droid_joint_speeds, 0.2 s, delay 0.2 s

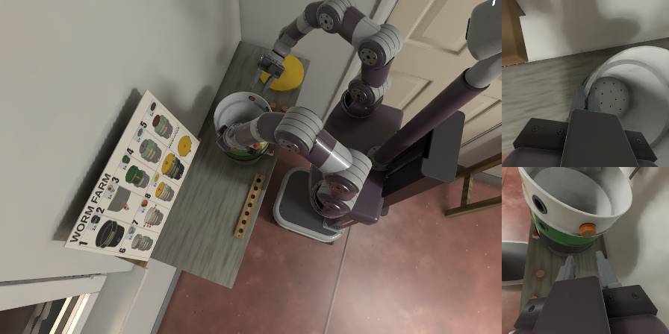R joints 26 13 63 76 -114 -57 -3, 447 -186 260, 29 71 -64, 88 5 46, 42. L joints -10 10 41 100 -89 -7 80, 495 82 285, 46 -20 -86, -37 -93 2, 9. Torso joints 803. Base. Camera 225 455 1310, 12 -28 -95, -94 -35 -2

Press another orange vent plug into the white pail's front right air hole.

[-0.44, -0.17, 0.17, 0.30, 0.06, 1.21, 0.18, 0.56, 0.00, 0.01, -0.01, 0.00, 0.00, 0.00, 0.00, 1.00, 0.000, 0.000, 0.000, 0.00]
